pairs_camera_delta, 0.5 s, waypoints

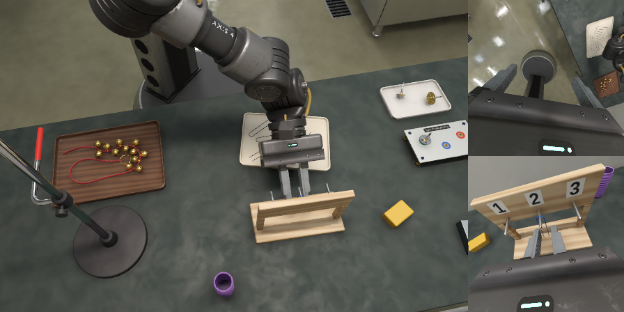R 117 86 658, 13 99 2, -99 13 -5, 20. L 187 -478 582, 2 48 87, -57 73 -39, 110. Camera 669, -2 -48 -87

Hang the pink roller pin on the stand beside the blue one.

R: position x=-2 y=-11 z=+4 rotation rx=+1.4 ry=+1.6 rz=-0.4 | L: position x=+0 y=+0 z=+0
